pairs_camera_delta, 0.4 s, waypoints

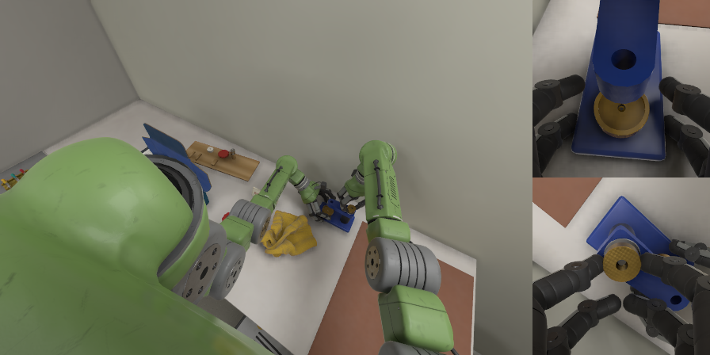R 310 97 782, 0 63 78, -99 14 -11, 25, tips 18 -20 146, 18 22 146, -18 9 142, -18 -8 142. L 250 133 861, 69 68 26, -47 69 -55, 59, tips 18 38 147, 18 -37 146, -18 -44 147, -18 43 147. Base. Head 39 51. Camera 1646, 0 -62 -78

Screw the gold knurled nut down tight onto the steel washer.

R: position x=+14 y=+3 z=-3 rotation rx=+0.3 ry=+31.5 rz=+39.0 grip=-15 thumb thumb_x=+0 thumb_y=+11 thumb_z=-3 index index_x=+0 index_y=-16 index_z=-5 middle middle_x=+0 middle_y=-3 middle_z=-1 ring ring_x=+0 ring_y=+3 ring_z=-1 | L: position x=-1 y=+0 z=+0 rotation rx=+0.0 ry=-0.2 rz=+0.0 grip=+1 thumb thumb_x=+0 thumb_y=+0 thumb_z=+0 index index_x=+0 index_y=+0 index_z=+0 middle middle_x=+0 middle_y=+43 middle_z=-12 ring ring_x=+0 ring_y=-42 ring_z=-12 | base forward=+0 left=+0 turn_left=+0.0
